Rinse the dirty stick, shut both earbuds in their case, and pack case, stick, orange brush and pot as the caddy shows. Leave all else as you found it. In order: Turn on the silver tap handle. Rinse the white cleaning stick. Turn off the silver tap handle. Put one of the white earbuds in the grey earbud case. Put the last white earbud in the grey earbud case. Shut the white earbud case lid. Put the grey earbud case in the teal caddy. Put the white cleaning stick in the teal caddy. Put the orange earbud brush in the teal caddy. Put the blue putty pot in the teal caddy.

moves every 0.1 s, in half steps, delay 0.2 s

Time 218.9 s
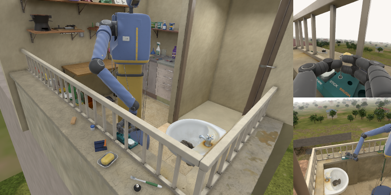C526 R471695512483500401401499517000t500489658i515508659m485508659e413595582

Rt500499500i500502500m500502500
Rt500495501i500505501m500506501
Rt500493501i500508501m500508501
hold
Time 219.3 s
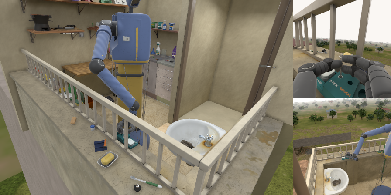C526 R471696512483500401401499517000t500488658i515510660m485510659e413595582

hold
hold
hold
hold
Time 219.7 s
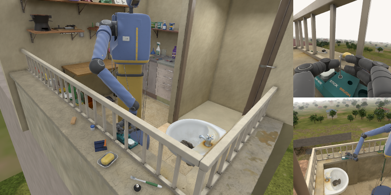C526 R471696512483500401401499517011t500482659i515516660m485516660e413595582

hold
R502498504
R503496508
R505496515
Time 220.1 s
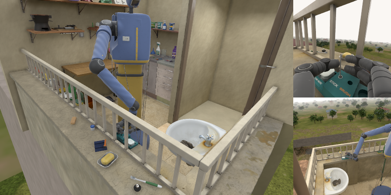C526 R471696512483500401401499517011t500482659i515516660m485516660e413595582

R505494521
R505492530
R507486534
R507484537499500501500
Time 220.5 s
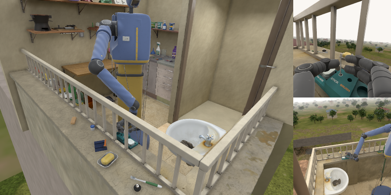C526 R472695516483501401401499517011t500482659i515516660m485516660e411597582

R507482534
R505484527
R503490514
hold
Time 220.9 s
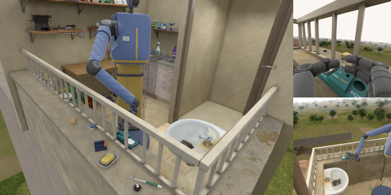C526 R473692522483500401401499517011t500482659i515516660m485516660e405599584

hold
hold
hold
R503472503504498498500t500497500i500503500m500503500
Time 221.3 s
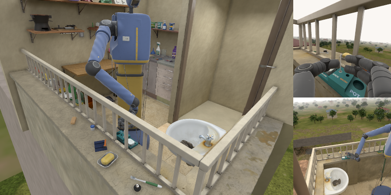C526 R473692523483500401401499517011t500482659i515516660m485516660e405600584

R503446503511496497500t500493500i500507500m500507500
R506418500517494497500
R506400500521492495500
R507390498522490494500
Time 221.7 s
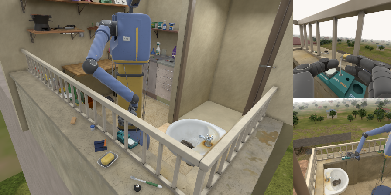C526 R474680523486510401401499514023t500476659i515522660m485522660e397593581

R510386498522490494500
R510386498524490495500
R508386497525488494500
R505388494524488492500
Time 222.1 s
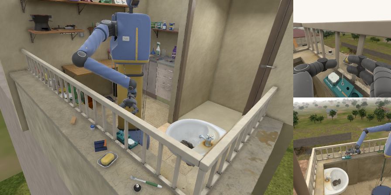C526 R475659522494526404400502507025t500476659i515523661m485523660e380579579

R504388490524488492500e438398493
R494394480528488493500e424390502
R481398471528488493500e421372508
R466414457528488493500e411374518
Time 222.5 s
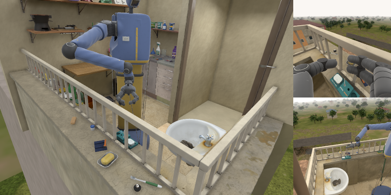C526 R475637519503544410400507500025t500476659i515523661m485523660e364562579

R452436443530488495500e403400533
R437464433528488496500
R427486426528490496500
R424506423527492498500
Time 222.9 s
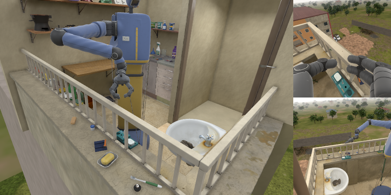C526 R465624507512561422401511494025t500476659i515523660m485523660e346541584

R427518426527494498500
R433534431528494499500
R436548437530494500500
R445562448531496502500
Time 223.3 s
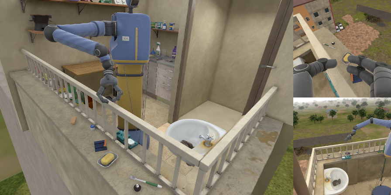C526 R449629492516576437401514491025t500476659i515523661m485523660e337539589

R454574462533498503500
R464586477533498506500
R474596489533498506500
R487598502531500508500e574534465
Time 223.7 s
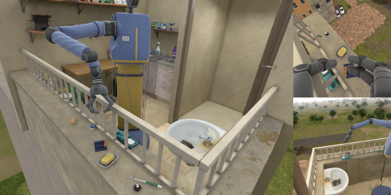C526 R438646483516589458401514492025t500476659i515523661m485523660e342543586

R495600511530500509500e582534465
R502600518527498509500
R504600523526500508500e585542470
R506600525524500509500e593544472
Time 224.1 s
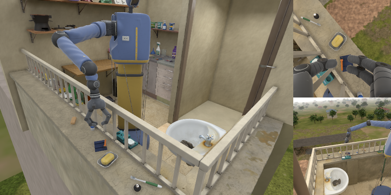C526 R436672485511598482401510494025t500476659i515523661m485523660e357550580

R511596527523500508500e597552476
R512596528523500508500
R512592528520498508500
R512574525516498507500
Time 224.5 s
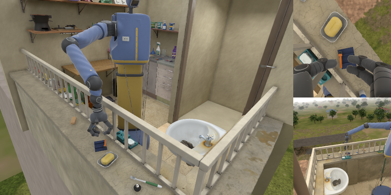C526 R437691490507600498400506496025t500476659i515523661m485523660e376560575

R509552520511500505500
R505526513
hold
hold
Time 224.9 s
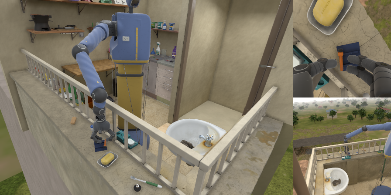C526 R439704494503600507400504495025t500476659i515523661m485523660e389568574

hold
hold
R502504507
R500510514
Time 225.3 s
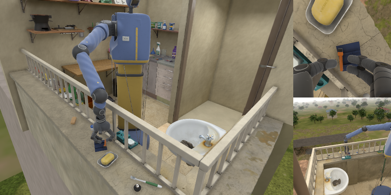C526 R439704494503600507400504495025t500476659i515523661m485523660e389568574

R498518520500502500500
R496522519
R498522514
R500518508
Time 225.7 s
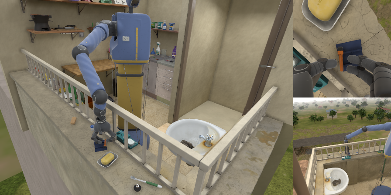C526 R438708497503600507400504496025t500476659i515523661m485523660e387571575

R502514507
R502508504
R502502504
hold
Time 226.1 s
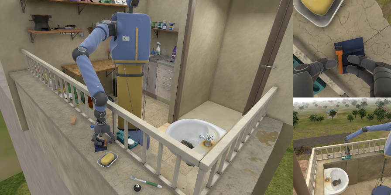C526 R438712498503600507400504496025t500476659i515523661m485523660e387573575

hold
hold
hold
R501500501
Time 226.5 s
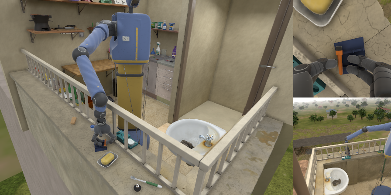C526 R438712498503600507400504496025t500476659i515523661m485523660e387573576

Rt500506500i500495500m500495500
R502500504t500507500
R502498504i500494500m500495500
Rt500504500i500494500m500495500
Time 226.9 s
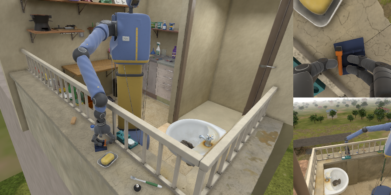C526 R438713498503600507400504496016t500481659i515519661m485519660e388574576

Rm500495500
Rt500502500
Rt500500499i500498499m500499499
Rt500502498i500497498m500498499
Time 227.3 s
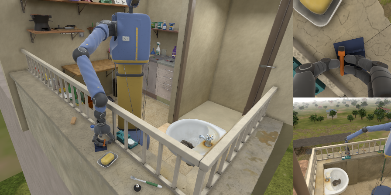C526 R438713498503600507400504496009t500483659i515515661m485515660e388574576

Rt500503497i500496497m500497498
Ri500496498
Rt500503499m500497499
hold
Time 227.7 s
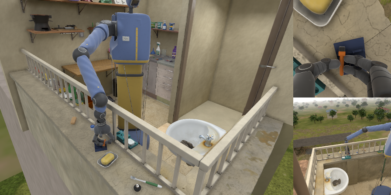C526 R438713498503600507400504496006t500484657i515513659m485514659e388574576

Rm500497499
Rt500503499
Ri500497499
hold
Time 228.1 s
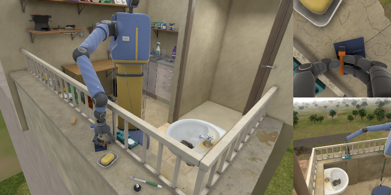C526 R438713498503600507400504496006t500484658i515513659m485513659e388574576

hold
R500494503t500502499i500498499
R500490503t500502500i500498500m500498499
R501482501
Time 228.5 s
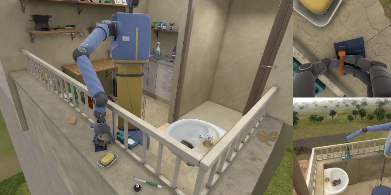C526 R438713498503600507400504496006t500484658i515513659m485513659e388574576

R501478501t500501500
R499472499
R496468496m500498500
R494466495m500499500
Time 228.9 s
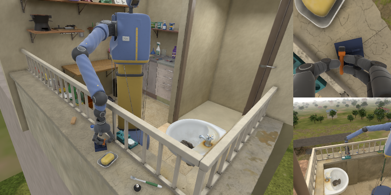C526 R438709497503600507400504496006t500484658i515513660m485513659e386571575

R493466493t500501500i500499499
R493472496
R494480497
R497488500t500501500i500499500
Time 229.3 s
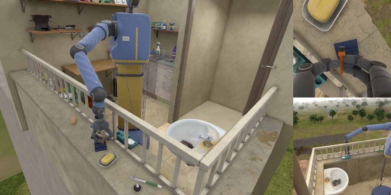C526 R436703495503600507400504496007t500484659i515513660m485513660e384567575

hold
hold
Rm500500501
Rt500500499
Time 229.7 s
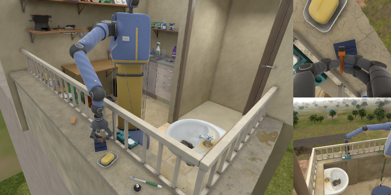C526 R435702495503600507400504496007t500484659i515513661m485513660e384566574

hold
hold
R496472502494504500500
R489446500487506499500m500500499
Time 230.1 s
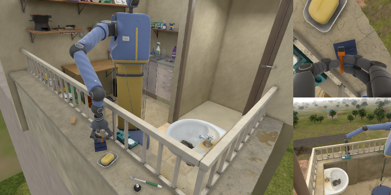C526 R435702495503600507400504496007t500483659i515513660m485513661e384566574

R483416501480508495500
R480400503479508494500
R482388499476508494500
R486388500476508494500t500501500
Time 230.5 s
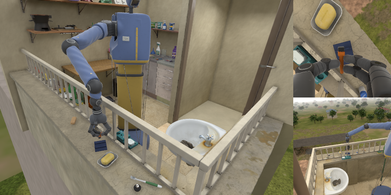C526 R432686494506600494400506501007t500483659i515512660m485513660e364557578

R492388500477506492500
R494386500477506495500
R499386501479504496500
R507386504479502496500
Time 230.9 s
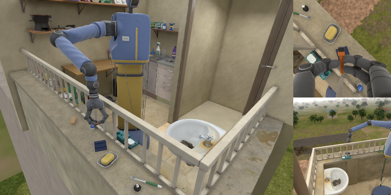C526 R429662493509596475401511505007t500484659i515512660m485514660e345545585

R516388509476502496500
R527394518476502496500
R540402527476502496500
R556416536476502496500
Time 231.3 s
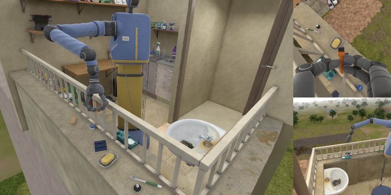C526 R432638495511590458401514505007t500484659i515512660m485514660e335536590

R571434547474502495500e499484499
R582456558473504494500e510496493
R587480565474506492500e521512484
R587502568474508492500e535528478
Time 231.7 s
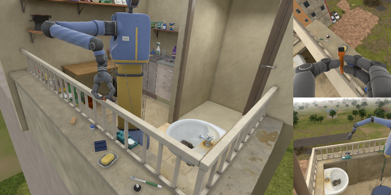C526 R446624503513580442402518504007t500484659i515512660m485514660e335532590

R583526567473510494500e550542470
R576550563474510495500e561552467
R562574553473512499500
R545592542473512502500
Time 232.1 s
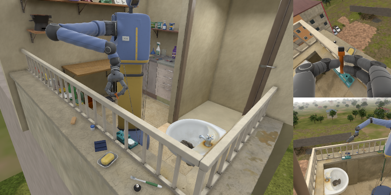C526 R463628517512567427403524506007t500484659i515512660m485514660e346539584

R526606527473512508500
R510610515473512511500
R503614508475512512500
R497614503476512513500
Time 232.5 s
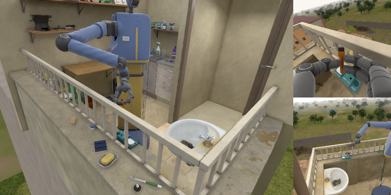C526 R469650522503552414403521510007t500484659i515512660m485514660e362558579

R494614500476510516500
R493612496475510518500
R491612495475510518500
R490606493476508516500
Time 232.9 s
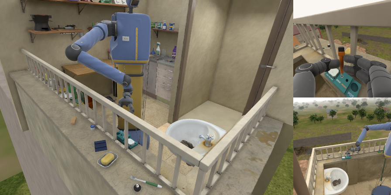C526 R468674521491535407402513514007t500484659i515512660m485514660e380573577

R491588495479506513500
R494564495485506510500
R496534499
hold
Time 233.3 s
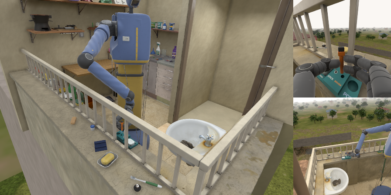C526 R466694519483518403402505518007t500484659i515512660m485514660e397587579

hold
R501498501500500500500
hold
hold
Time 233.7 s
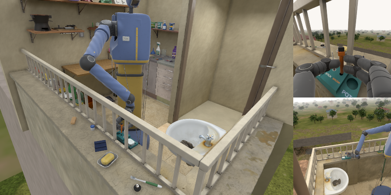C526 R466694519483518403402505518007t500484659i515512660m485514660e397588579

hold
hold
R501500499501500499500
R500504494501500496500
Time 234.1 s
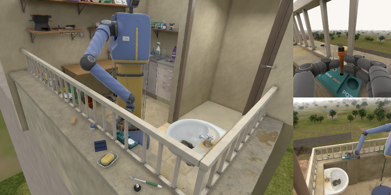C526 R466694519483518403402505518007t500484659i515512660m485514660e398588579

R501506493501500496500
R501508493501500496500
R501508496
R501504501
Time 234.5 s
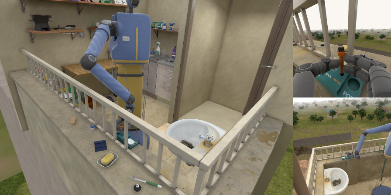C526 R466697517483520403402508518007t500484659i515512660m485514660e400586578

R503502503
hold
hold
hold
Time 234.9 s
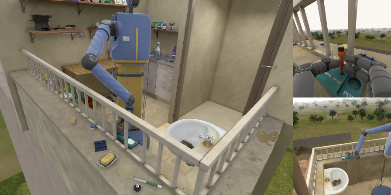C526 R466698517484520403402509518007t500484659i515512660m485514660e401587578

hold
R500498503
R500500503
R500502503
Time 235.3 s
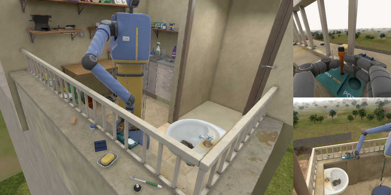C526 R466698517484520403402509518007t500484659i515512660m485514660e401587578

R503504503
R503504503
R503506503
R500506503
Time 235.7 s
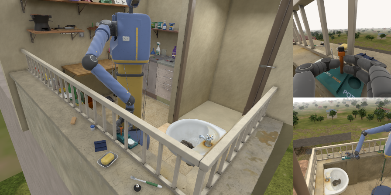C526 R466699517484520403402509518007t500484659i515512660m485514660e402587578

R500504503
R500502503
R503502503
hold
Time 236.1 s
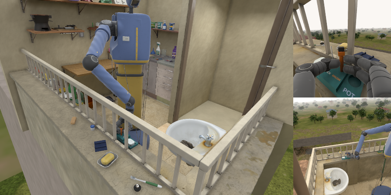C526 R466701517484520403402509518007t500484659i515512660m485514660e403588579

hold
hold
hold
hold
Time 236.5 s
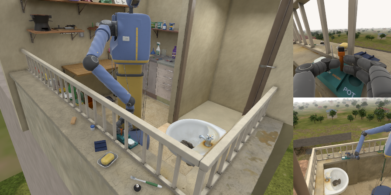C526 R466701517484520403402509518007t500484659i515512660m485514660e403588579

hold
Rt500499500i500501500m500501500
Rt500497500i500503500m500503500
Rt500496500i500504500m500504500
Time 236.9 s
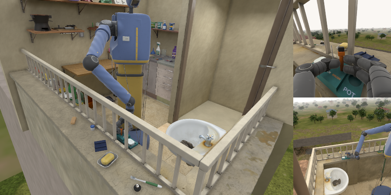C526 R466701517484520403402509518007t500484659i515513660m485514660e403588579

Rt500495500i500507500m500505500
Rt500497500m500504500
hold
hold
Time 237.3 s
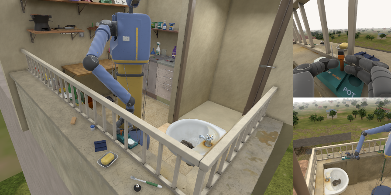C526 R466701517484520403402509518018t500478659i515519660m485519660e403588579

hold
hold
hold
R500496503
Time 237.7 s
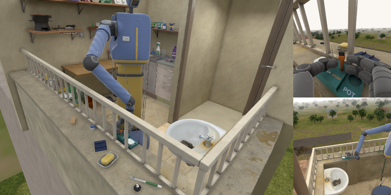C526 R466701517484520403402509518019t500478659i515520661m485520660e403588579

R502496507
R503496514
R505494521
R507492528
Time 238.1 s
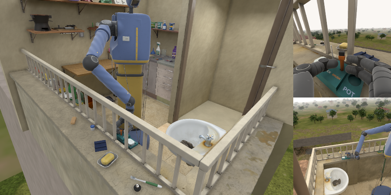C526 R466701518484520403402509518019t500478659i515520661m485520660e402588579

R507490534
R507486537
R507484534
R505486527
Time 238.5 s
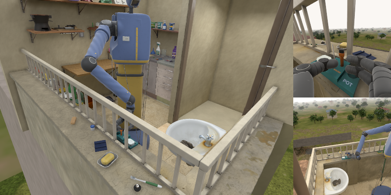C526 R467699525484520403402509518019t500478659i515520661m485520660e398592581

R505490518
hold
hold
hold
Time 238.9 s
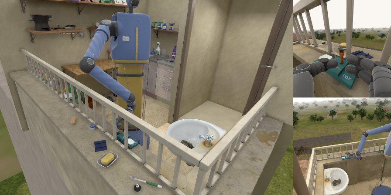C526 R467698528484520403402509518019t500478659i515520661m485520660e395594582

hold
hold
hold
hold
